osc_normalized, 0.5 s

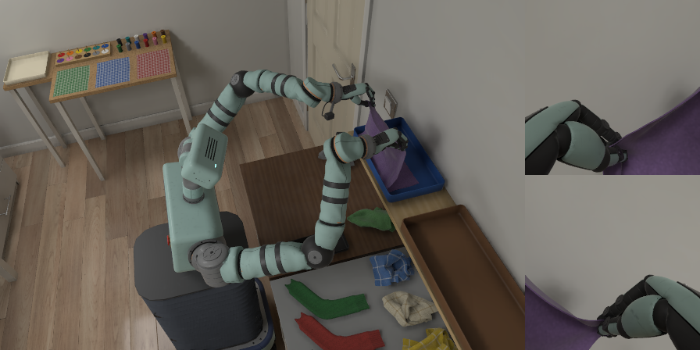R 664 -138 1359, 63 8 -77, 77 0 64, 0, tips 13 37 105, 19 42 106, 3 40 106. L 665 63 1346, 63 -9 -77, -77 0 -63, 0, tips 12 -35 104, 18 -40 105, 3 -38 105. Base. Camera 181 -884 2262, 8 64 -76, 97 -22 -9

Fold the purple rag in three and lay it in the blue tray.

[0.254, 0.000, -0.163, -0.001, -0.022, 0.002, 1.00, 0.000, 0.000, 0.000, 0.000, 0.000, 0.000, 0.000, 0.000, 0.000, 0.252, 0.001, -0.160, -0.002, -0.023, 0.001, 1.00, 0.000, 0.000, 0.000, 0.000, 0.000, 0.000, 0.000, 0.000, 0.000, 0.000, 0.000, 0.000]
